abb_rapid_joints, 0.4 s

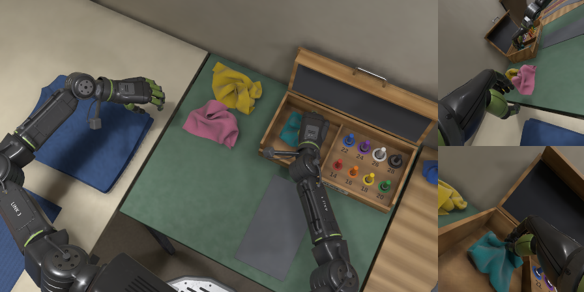R joints 57 18 -68 62 9 -34 56, 713 -69 902, 43 9 -90, 87 20 44, 0, tips 13 39 125, 21 50 126, 4 54 127, -12 47 122, -28 49 109. L joints 56 68 -58 83 119 -54 -57, 529 337 987, 15 -20 -97, -57 79 -25, 37, tips 15 -21 124, 21 -73 125, 4 -73 125, -13 -73 122, -28 -75 109. Torso joints 472. Base. Camera 84 -174 2371, 29 19 -94, 45 -89 -4
T_ROB_R: MoveAbsJ [57.4,17.6,-68.0,62.0,9.5,-33.6,55.8], vmax, fine, tool0;
T_ROB_R: g_MoveTo 0.0;
T_ROB_R: Set_thumb [12.7,38.7,125.2];
T_ROB_R: Set_index [21.4,50.2,125.6];
T_ROB_R: Set_middle [4.4,54.0,127.1];
T_ROB_R: Set_ring [-12.4,47.3,121.8];
T_ROB_R: Set_little [-27.9,49.1,109.3];
T_ROB_L: MoveAbsJ [56.4,67.7,-58.4,82.8,118.8,-53.5,-56.9], vmax, fine, tool0;
T_ROB_L: g_MoveTo 36.7;
T_ROB_L: Set_thumb [15.0,-20.9,124.4];
T_ROB_L: Set_index [20.8,-72.6,125.2];
T_ROB_L: Set_middle [3.7,-72.5,125.4];
T_ROB_L: Set_ring [-12.5,-73.3,121.5];
T_ROB_L: Set_little [-27.7,-74.7,108.9];
Set_torso [471.9];
Set_base [0.0,0.0,0.0];

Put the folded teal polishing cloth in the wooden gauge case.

T_ROB_R: MoveAbsJ [57.2,17.0,-68.2,61.9,10.3,-36.2,55.7], vmax, fine, tool0;
T_ROB_R: Set_thumb [19.8,78.1,104.7];
T_ROB_R: Set_index [18.5,28.1,114.8];
T_ROB_R: Set_middle [4.9,41.3,120.4];
T_ROB_R: Set_ring [-12.4,47.4,121.8];
T_ROB_R: Set_little [-27.8,49.9,109.3];
T_ROB_L: Set_thumb [14.7,-20.6,124.3];
T_ROB_L: Set_index [20.8,-72.1,125.2];
T_ROB_L: Set_middle [3.7,-72.6,125.4];
T_ROB_L: Set_little [-27.7,-75.5,108.9];
